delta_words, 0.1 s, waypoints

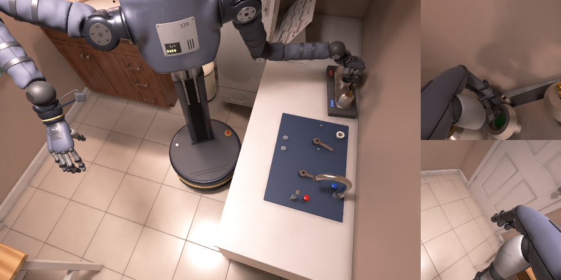R -496 689 351, 0 100 0, 21 0 -98, 96, tips 15 -12 123, 21 106 124, 4 106 125, -13 107 122, -28 104 102. L 604 912 813, 16 99 3, -99 16 -5, 0, tips 15 -39 124, 23 -53 125, 7 -54 125, -10 -43 56, -22 -42 51. Base. Camera 1011, -7 87 48, 100 8 0

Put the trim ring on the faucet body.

R right 1 away 1t500500500 L tipaway 0t500502500i500499500m500499500r499500500l500500500 B500500501
